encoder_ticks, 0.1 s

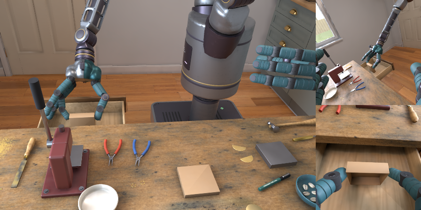R joints -13 81 14 75 46 20 -32, 706 430 721, 5 76 -65, 100 0 8, 96, tips 0 -65 232, 37 133 228, 0 59 234, -37 133 228. L joints 108 32 0 94 48 115 -89, 124 680 1078, 86 -51 -7, -50 -79 -34, 202, tips 0 120 232, 37 -117 234, 0 -117 234, -37 -117 234. Torso joints 33. Camera 559 1355 1425, -15 -80 -58, -99 14 6
1903,2964,2207,2905,2574,2270,1679,96,0,-65,232,37,133,228,0,59,234,-37,133,228,3273,2412,2044,3113,2599,3360,1032,202,0,120,232,37,-117,234,0,-117,234,-37,-117,234,33

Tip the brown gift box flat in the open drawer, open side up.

1775,2925,2084,2903,2507,2288,1869,81,0,-62,232,37,132,229,0,52,234,-37,132,229,3272,2411,2045,3114,2598,3361,1032,202,0,120,232,37,-117,234,0,-117,234,-37,-117,234,32
